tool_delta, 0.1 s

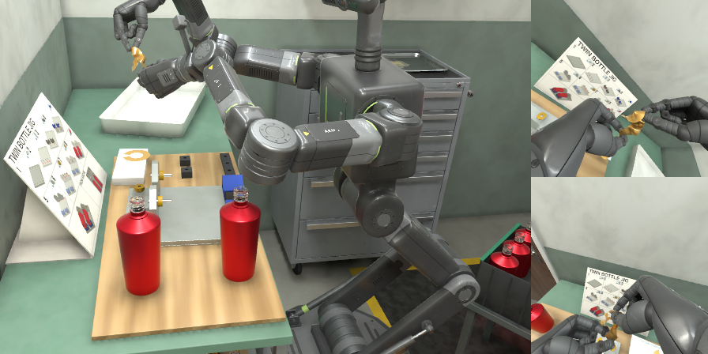R -306 326 1273, 8 87 -50, -99 0 -15, 0, tips 15 39 124, 16 53 125, 6 44 72, -10 41 64, -21 39 58. L -270 382 1273, -41 17 89, 79 -42 45, 0, tips 15 -39 124, 16 -54 125, 6 -44 72, -10 -40 64, -21 -39 57. Base. Camera 762, 2 46 89, 100 -5 0

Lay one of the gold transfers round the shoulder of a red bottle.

Rt500501500i500499500m500500500r500500500l500500500 L500500500500500500500t500500500i500502500m500500500r500500500l500500500 B500500500
